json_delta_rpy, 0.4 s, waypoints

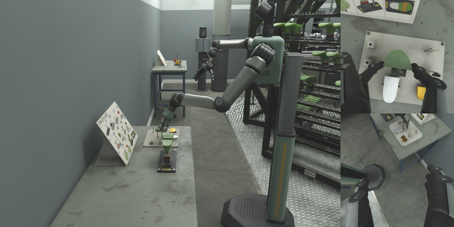R 498 -285 331, 13 61 -78, 98 -20 1, 126, tips 0 -75 145, 23 74 147, 0 74 147, -23 74 147. L 696 215 80, 45 17 -87, 32 -95 -2, 58, tips 0 39 145, 23 -100 132, 0 -36 147, -23 -102 130. Base. Camera 98 1875 773, 29 -90 -32, -95 -30 -1

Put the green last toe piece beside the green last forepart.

{"right": {"position": {"x": -0.1, "y": 0.2, "z": 0.2}, "rotation": {"roll": -0.1, "pitch": 0.0, "yaw": 0.0}}, "left": {"position": {"x": 0.3, "y": 0.3, "z": 0.4}, "grip": 0.32, "thumb": {"thumb_x": 0.0, "thumb_y": -23.7, "thumb_z": -5.3}, "index": {"index_x": 0.0, "index_y": 9.0, "index_z": 7.1}, "middle": {"middle_x": 0.0, "middle_y": 35.3, "middle_z": -11.6}, "ring": {"ring_x": 0.0, "ring_y": 10.3, "ring_z": 8.6}}, "base": {"forward": 0.1, "left": -0.1, "turn_left": 0.0}}
